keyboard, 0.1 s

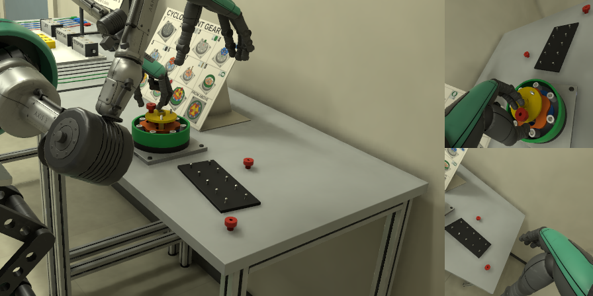R -7 255 949, 0 100 0, 80 0 60, 96, tips 15 -12 123, 21 106 124, 4 106 125, -13 107 122, -28 104 102. L -152 506 1366, 0 100 -1, -99 0 14, 33, tips 15 -23 124, 24 -70 125, 6 -71 125, -10 -40 66, -22 -38 59. Base. Camera 1469, 3 41 91, 100 -7 0

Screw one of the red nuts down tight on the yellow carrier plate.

L> q9
